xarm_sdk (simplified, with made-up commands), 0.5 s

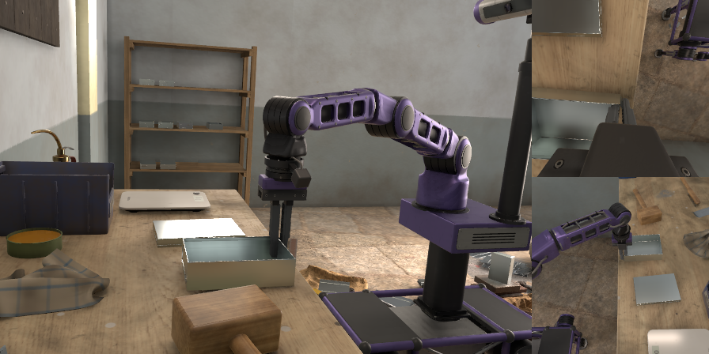R 608 373 24, 0 -1 -100, -100 0 0, 6. Camera 838 1155 317, -24 -95 -19, -97 24 6
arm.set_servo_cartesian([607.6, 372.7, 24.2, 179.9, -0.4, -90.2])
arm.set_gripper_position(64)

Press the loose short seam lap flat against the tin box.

arm.set_servo_cartesian([608.4, 372.3, 19.2, 180.2, 0.0, -90.2])
arm.set_gripper_position(223)
